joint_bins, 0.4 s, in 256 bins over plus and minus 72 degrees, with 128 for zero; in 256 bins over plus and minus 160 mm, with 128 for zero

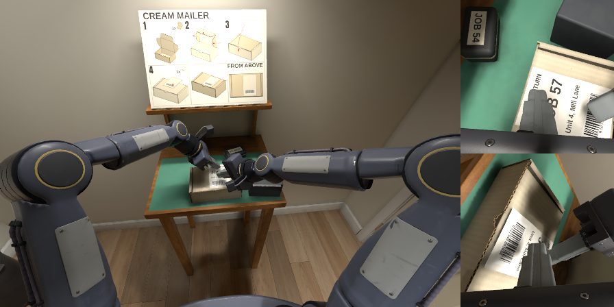R joints 5 23 25 115 18 7 36, 502 -16 102, 52 59 -62, 44 43 79, 0. L joints -8 41 10 80 7 49 113, 566 -2 81, 14 -56 -82, -97 -23 -1, 0. Torso joints 435. Camera 55 -8 596, 74 -7 -66, -9 -100 0

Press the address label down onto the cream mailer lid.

105 137 102 112 108 144 149 1 128 128 128 128 128 128 128 0 128
